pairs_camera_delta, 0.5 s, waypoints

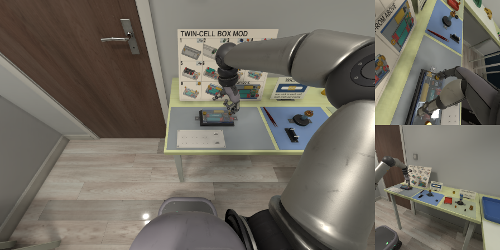R 154 -87 533, -29 40 87, 81 59 0, 81, tips 13 -7 104, 20 86 105, 5 88 106, -8 34 55. Base. Camera 457, 0 -58 -82

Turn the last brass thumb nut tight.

position x=-1 y=+5 z=-4 rotation rx=-0.4 ry=-5.8 rz=-9.2 grip=-17 thumb thumb_x=+0 thumb_y=+13 thumb_z=+0 index index_x=+0 index_y=-10 index_z=+0 middle middle_x=+1 middle_y=-11 middle_z=-1 ring ring_x=+0 ring_y=-1 ring_z=+0
